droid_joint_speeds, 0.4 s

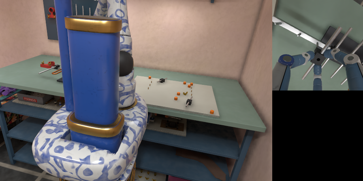R joints -24 22 13 107 -6 52 -47, 415 242 147, -1 0 -100, 7 100 0, 24, tips 0 -16 146, 20 12 146, -19 11 146. Torso joints 532. Base. Camera -657 -236 500, 89 20 -41, 24 -97 6

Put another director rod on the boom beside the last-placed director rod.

[0.02, 0.01, 0.01, 0.03, 0.02, -0.04, -0.04, 0.93, 0.000, 0.000, 0.000, 0.000, 0.000, 0.000, 0.000, 0.000, 0.000, 0.000, 0.000, 0.001, 0.000]
